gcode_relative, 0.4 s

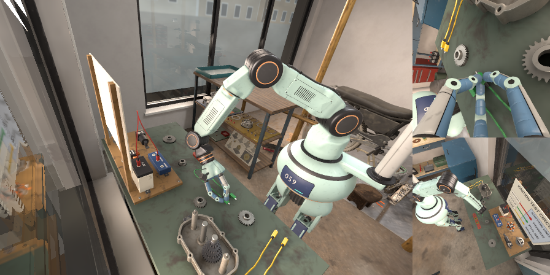R 425 -98 16, -7 74 -67, 7 -66 -75, 5, tips 0 -7 146, 12 5 146, -12 4 146. Base. Camera 818 234 613, -53 -65 -55, -81 58 9

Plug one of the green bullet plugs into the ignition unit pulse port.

G91 G1 X0.1 Y0.3 Z22.7 A0.0 B0.0 C0.0 S0.0
M100 (thumb) 0.0 1.9 -0.8
M100 (index) -5.1 -1.9 -2.1
M100 (middle) 4.0 -1.9 -2.9
